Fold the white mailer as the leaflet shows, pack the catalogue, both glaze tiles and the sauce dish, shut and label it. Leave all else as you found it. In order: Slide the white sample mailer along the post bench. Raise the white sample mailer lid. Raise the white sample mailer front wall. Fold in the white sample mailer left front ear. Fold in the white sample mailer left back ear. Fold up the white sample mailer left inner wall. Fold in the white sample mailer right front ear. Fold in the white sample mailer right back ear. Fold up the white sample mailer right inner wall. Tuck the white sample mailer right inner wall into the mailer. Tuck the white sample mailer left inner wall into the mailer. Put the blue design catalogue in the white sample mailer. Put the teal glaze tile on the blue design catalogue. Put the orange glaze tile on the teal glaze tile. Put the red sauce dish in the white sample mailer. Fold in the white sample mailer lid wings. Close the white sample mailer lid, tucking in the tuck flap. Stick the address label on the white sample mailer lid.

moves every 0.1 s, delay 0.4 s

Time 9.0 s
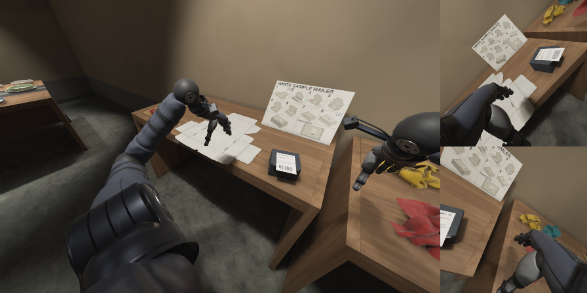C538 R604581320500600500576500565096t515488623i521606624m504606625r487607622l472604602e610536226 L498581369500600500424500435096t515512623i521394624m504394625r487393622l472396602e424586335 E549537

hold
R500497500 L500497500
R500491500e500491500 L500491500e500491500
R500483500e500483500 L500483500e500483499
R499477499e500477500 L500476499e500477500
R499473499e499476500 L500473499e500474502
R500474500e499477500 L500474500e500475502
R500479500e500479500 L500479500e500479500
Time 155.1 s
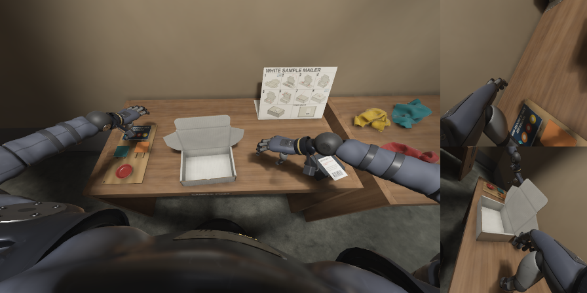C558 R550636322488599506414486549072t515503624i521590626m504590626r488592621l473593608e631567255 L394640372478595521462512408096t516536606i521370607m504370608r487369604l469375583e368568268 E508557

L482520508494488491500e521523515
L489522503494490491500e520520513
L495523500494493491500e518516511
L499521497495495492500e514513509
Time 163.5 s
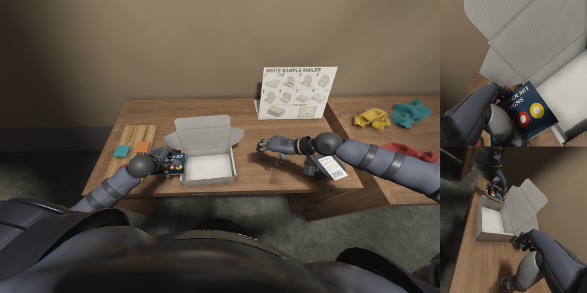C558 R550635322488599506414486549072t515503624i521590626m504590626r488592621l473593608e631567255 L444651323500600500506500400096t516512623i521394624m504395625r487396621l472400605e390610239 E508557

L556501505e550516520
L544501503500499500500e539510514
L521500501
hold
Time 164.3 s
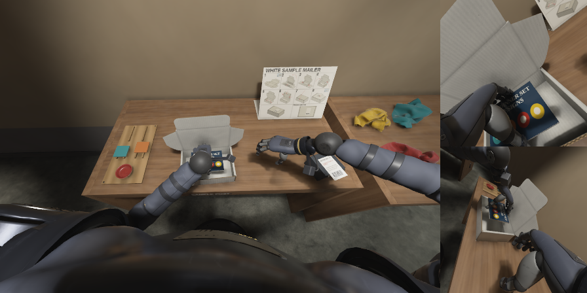C558 R550636322488599506414486549072t515503624i521590626m504590626r488592621l473593608e631567255 L485652327499600500510500401096t515513623i521395624m504397625r488396622l472402606e426628254 E508557

L499529500
L499536500
L499534500
L500528500
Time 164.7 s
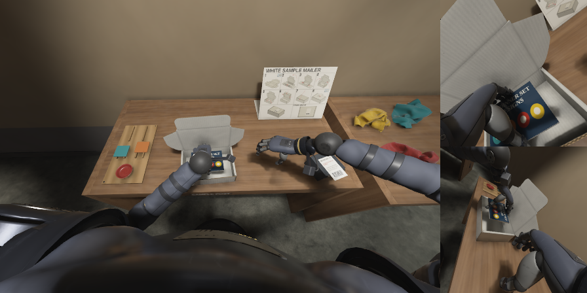C558 R550636322488599506414486549072t515503624i521590626m504590626r488592621l473593608e631567255 L485652327500600500510500401096t515513623i521395624m504397625r488396622l472402606e427628254 E508557

L500523499
L500518499
L500514500
L500507500
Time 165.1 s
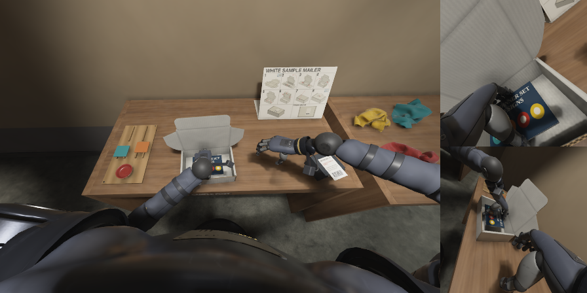C558 R550636322488599506414486549072t515503624i521590626m504590626r488592621l473593608e631567256 L485666327500600500510500401096t515513623i521395624m504397625r488396622l472402606e426628250 E508557

hold
hold
Lt499480504i500509502m500506500r500503501
Lt500493502i500503501m500502500r500501500
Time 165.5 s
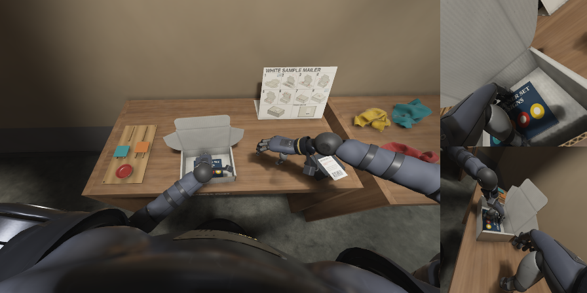C558 R550636322488599506414486549072t515503624i521590626m504590626r488592621l473593608e631567256 L485674327500600500510500401096t515513623i521395624m503397625r488396622l472402606e426628249 E508557

Lt500501500i500499500m500499500r500499500l500499499
Lt500501499i500497499m500498500r500497500l500498499
L499502500t500502498i500496498m500496500r500496500l500496498
Lt500504498i500496498m500495500r500496499l500495498
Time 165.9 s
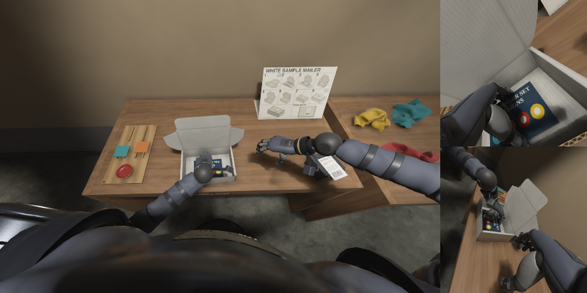C558 R550636322488599506414486549072t515503624i521590626m504590626r488592621l473593608e631567256 L485674327500600501510501401096t515513623i521395624m504397625r488397622l472402606e426628249 E508557

Lt500503498l500499499
Lt500501500i500495498m500496500
Lm500496499
Li500496498
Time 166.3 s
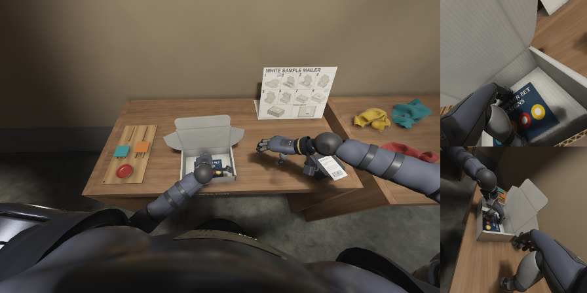C558 R550636322488599506414486549072t515503624i521590626m504590626r488592621l473593608e631567256 L485675327500600501510501401096t515515621i521393624m504395624r488393622l472400604e426628249 E508557

Li500499499
Lt500501499
Li500497498
L499496500
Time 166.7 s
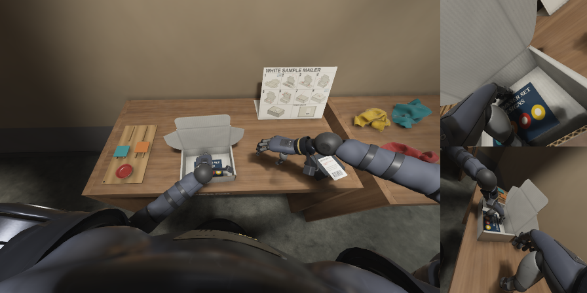C558 R550636322488599506414486549072t515503624i521590626m504590626r488592621l473593608e631567256 L485675327500600501510501401096t515517621i521391623m504392624r488391621l472399603e426628249 E508557

L500475500e497499506
L500451500m500501500e498499511
L500438500m500499499r500498499l500499500e503499514
L500441499m500499499l500496498e507499516
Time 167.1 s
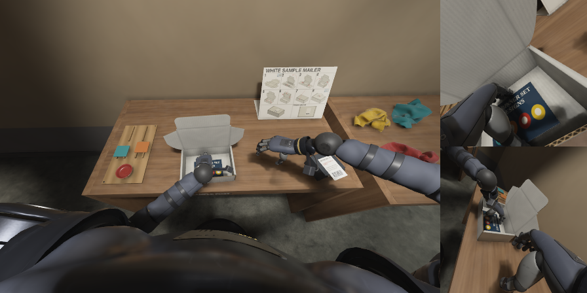C558 R550636322488599506414486549072t515503624i521590626m504590626r488592621l473593608e631567256 L485675327500600501510501401096t515516621i521393624m504390624r488391621l472399603e426628249 E508557

L500463500r500498499l500495497
L500487500t500499501i501496498r500499499l500495497
Lm500501500
Ll500498499
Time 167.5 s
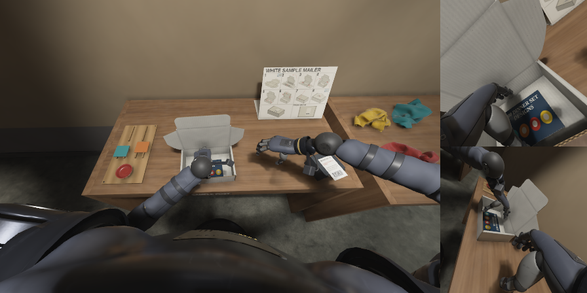C558 R550635322488599506414486549072t515503624i521590626m504590626r488592621l473593608e631567255 L485658327500600501510501401096t515517620i521393624m504390623r488391621l472399603e425628252 E508557

Li500494497
Li499495498m500507501r500502501
Lt500499501i497498499m500533497r500523502l500506503
Lt500497501i495502500m501556478r501555489l503537507
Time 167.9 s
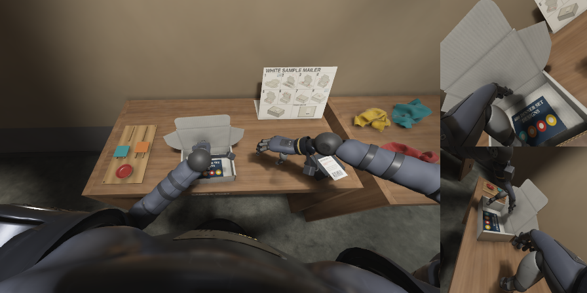C558 R550636322488599506414486549072t515503624i521590626m504590626r488592621l473593608e631567255 L485648327500600500510500401096t515517621i521393624m504389623r487389619l472393600e427628255 E508557

Lt500496502i495504501m502552459r502565459l506564487
Lm503531458r502544450l506557462
Lr501515465l502529456
hold
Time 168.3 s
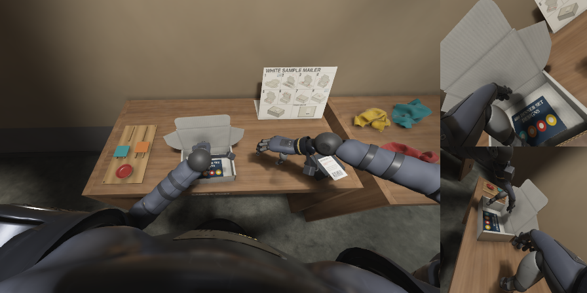C558 R550636322488599506414486549072t515503624i521590626m504590626r488592621l473593608e631567256 L485648327500600500510500401096t515516621i519391623m504412622r487404621l472397602e427628255 E508557

Lm500501497r501500497
Lr500499496l500499497
Lr500499496l501500498
L499500500t500493502i500507502m500500499
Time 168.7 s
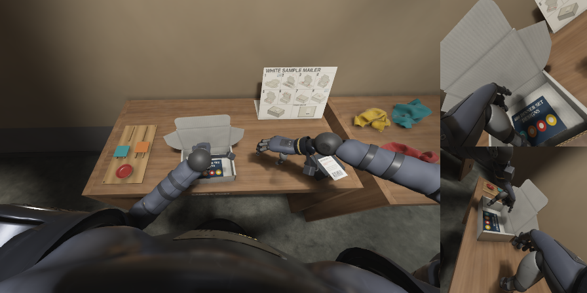C558 R550636322488599506414486549072t515503624i521590626m504590626r488592621l473593608e631567256 L485648327500600500510500401073t515513623i515394623m506456577r489461572l478461565e427628255 E508557

L482500498t500491503i500511503r500500498
L459500496t500495501i500506501
L446500494t500493502i500508502
L443500493t500484502i500515502m500500497r500500497l500500498
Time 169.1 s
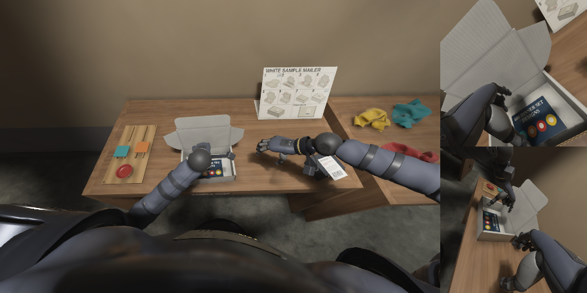C558 R550636322488599506414486549072t515503624i521590626m504590626r488592621l473593608e631567256 L485648327500600500510500401072t515512623i515394624m506456575r490460567l479461560e427628255 E508557

L444499494t500478503i501522502l500500497e449477479
L445499495t500483501m500500497r500500497l501500497
L445500495t500515497i500484497m500500502r500500502l500500502
L445501494t500513497i499485498r500500502l500500502
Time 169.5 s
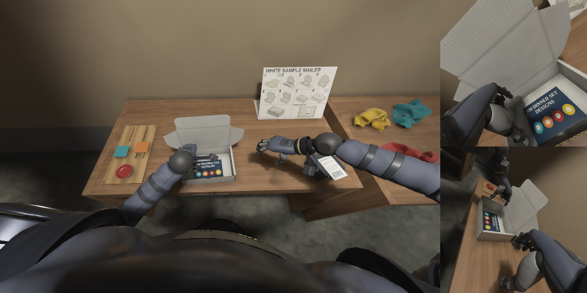C558 R550636322488599506414486549072t515503624i521590626m504590626r488592621l473593608e631567256 L468648325500600500510500401057t515503626i515406627m506456574r490460566l479461559e415625250 E508557

L445500494t500509497m500500503r500500502
L445500495t500507499i500493499l500500501
L446501499r500500501
L448501503
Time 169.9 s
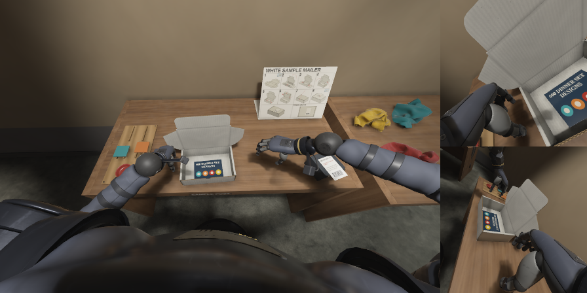C558 R550636322488599506414486549072t515503624i521590626m504590626r488592621l473593608e631567255 L443648322500600500510500401045t515494627i515413627m506456572r490460565l479461558e393613240 E508557

L449503510500501500500e479465497
L450505517500502500500
L451506524
L453507527500502501500
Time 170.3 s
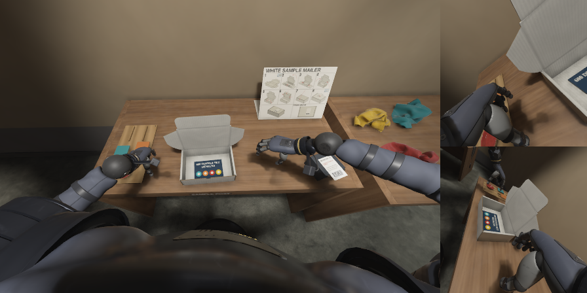C558 R550635322488599506414486549072t515503624i521590626m504590626r488592621l473593608e631567256 L420648321500600500510500401060t515504625i515402626m506456574r490460566l478461559e378596231 E508557

L454506529500502501500
L454506530500502500500
L454507530500502500500
L454507530500502500500
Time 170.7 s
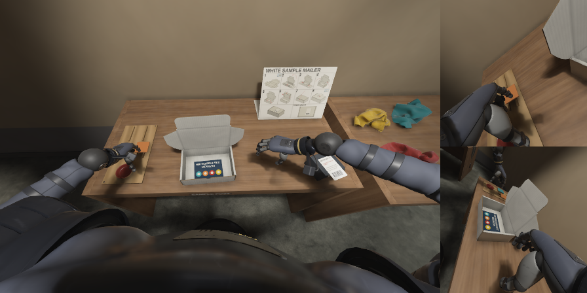C558 R550636322488599506414486549072t515503624i521590626m504590626r488592621l473593608e631567256 L399651329501600500508500400061t515505625i515402626m506456574r490460566l478461559e371583232 E508557

L453506529
L453505529501501501500
L469504519
L489502507500501500500
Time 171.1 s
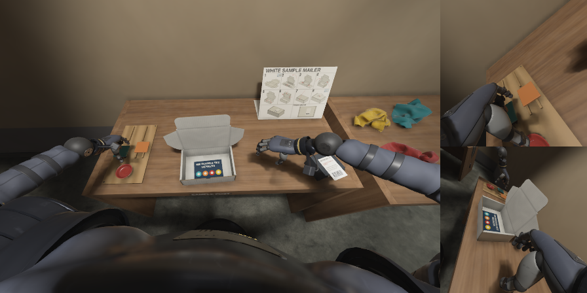C558 R550636322488599506414486549072t515503624i521590626m504590626r488592621l473593608e631567256 L379654342500600499504499400061t515505625i515402626m506456574r490460566l478461559e366573244 E508557

L500501500
hold
L501501500
L499511500
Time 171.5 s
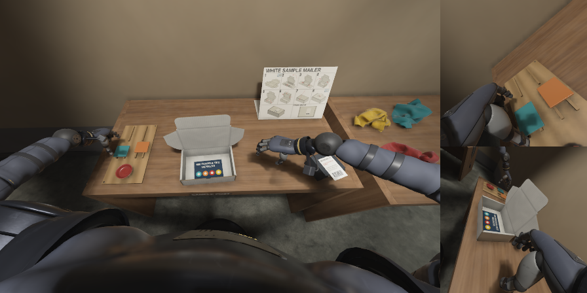C558 R550636322488599506414486549072t515503624i521590626m504590626r488592621l473593608e631567255 L364656352500600500503500400061t515505625i515402626m506456574r490460566l478461559e367575255 E508557

L498524500
L499528499
L500525499
L500520500
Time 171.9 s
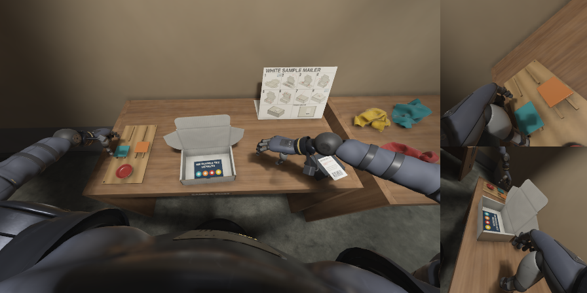C558 R550636322488599506414486549072t515503624i521590626m504590626r488592621l473593608e631567256 L363656352500600500502500400061t515505625i515402626m506456574r490460566l478461559e367576255 E508557

L500518500
L500512500
hold
hold
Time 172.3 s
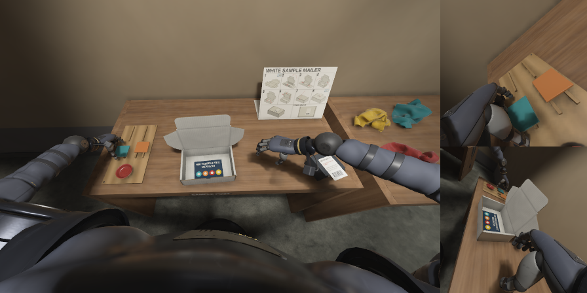C558 R550636322488599506414486549072t515503624i521590626m504590626r488592621l473593608e631567255 L363667352500600500502500400061t515505625i515402626m506456574r490460566l478461559e371584256 E508557

hold
Lt500495500i500506500
Lt500490500i500512500
Li500511500
Lt500492499i500504500
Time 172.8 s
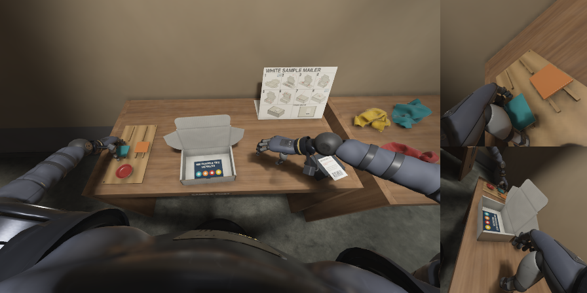C558 R550636322488599506414486549072t515503624i521590626m504590626r488592621l473593608e631567255 L363671352500600500502500400061t515505625i515402626m506456574r490460566l478461559e374588257 E508557

Lt500501500i500502500
Lt500493500i500511500m500500498r500499498l501500499
Lt500485500i501520499m500500497r500500497l501500497
Lt501479499i502520498m500500497r500500497
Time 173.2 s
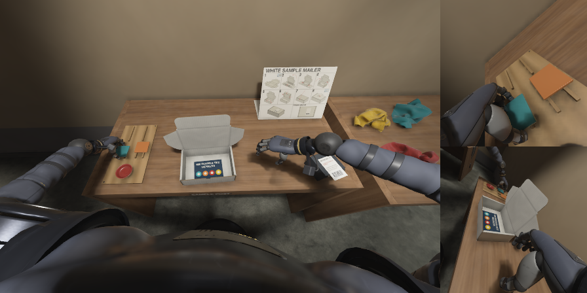C558 R550636322488599506414486549072t515503624i521590626m504590626r488592621l473593608e631567255 L363671352500600500502500400046t515496625i515413626m506456574r490460566l478461559e374588257 E508557

L500495500t501477498i502521497m500500497r500500497l501500497
L500481500t501476498m500500497r500500497
L501469499t501477498m500500497r500500497l501499498
L506467496m500500497r500500497l500500498
